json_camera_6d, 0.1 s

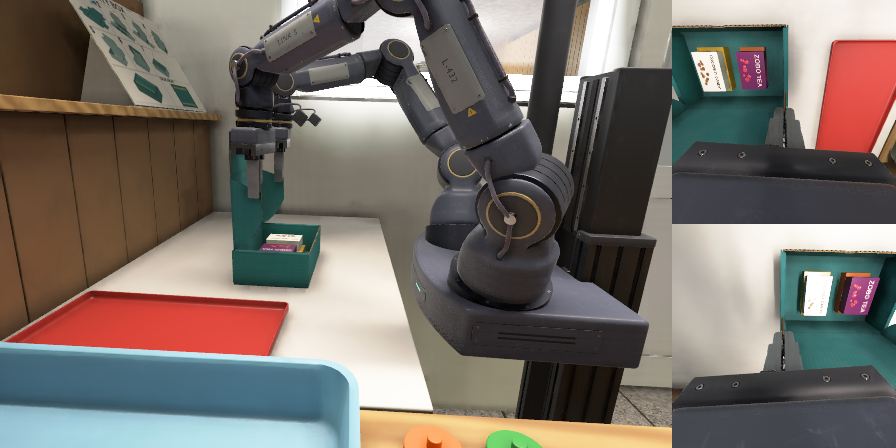R -144 -119 961, -5 97 25, 5 25 -97, 2. L -158 -63 744, -5 97 25, -16 24 -96, 2. Base. Camera 323, 3 -97 -25
{"right": {"position": [-0.144, -0.119, 0.961], "rotation": [0.997, 0.041, 0.060, 0.049, 0.248, -0.968], "gripper": 0.002}, "left": {"position": [-0.158, -0.063, 0.744], "rotation": [0.986, 0.091, -0.139, -0.157, 0.242, -0.958], "gripper": 0.002}, "base": [0.000, 0.000, 0.000]}

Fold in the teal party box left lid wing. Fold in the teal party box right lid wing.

{"right": {"position": [-0.138, -0.113, 0.954], "rotation": [0.987, 0.132, -0.093, -0.123, 0.236, -0.964], "gripper": 0.000}, "left": {"position": [-0.151, -0.062, 0.752], "rotation": [0.995, 0.094, 0.041, 0.016, 0.248, -0.969], "gripper": 0.000}, "base": [0.000, 0.000, 0.000]}
